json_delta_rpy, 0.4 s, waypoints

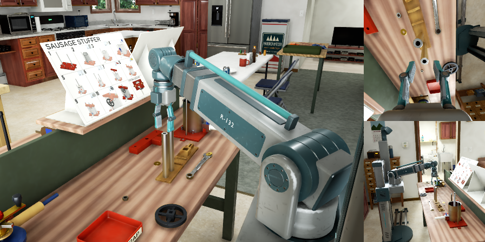R 509 -254 213, 0 0 -100, -98 21 0, 43. Base. Camera 48 573 603, 40 -84 -37, -90 -43 0

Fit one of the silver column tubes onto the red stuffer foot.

{"arm": {"position": {"x": -0.1, "y": 0.0, "z": -58.6}}}
